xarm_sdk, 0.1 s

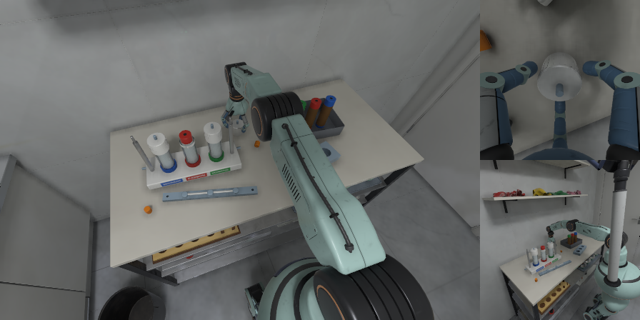R 692 -27 46, 0 0 -100, 94 34 0, 70, tips 0 -43 147, 38 21 146, -37 22 146. Base. Head -19 55. Camera 38 186 747, 54 -19 -82, -33 -95 0
arm.set_servo_cartesian([691.9, -27.3, 46.1, -179.9, 0.1, 109.6])
arm.set_gripper_position(418)
arm.move_thumb(0.0, -42.8, 147.0)
arm.move_index(37.6, 21.4, 146.2)
arm.move_middle(-36.9, 21.5, 146.4)
base.move(0.0, 0.0, 0.0)
head.move(-19.1, 55.1)

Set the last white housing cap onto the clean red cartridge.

arm.set_servo_cartesian([692.0, -27.3, 46.2, -179.9, 0.1, 109.6])
arm.set_gripper_position(382)
arm.move_thumb(0.0, -36.8, 146.0)
arm.move_index(33.6, 19.4, 146.2)
arm.move_middle(-32.9, 18.5, 146.4)
base.move(0.0, -0.1, 0.0)
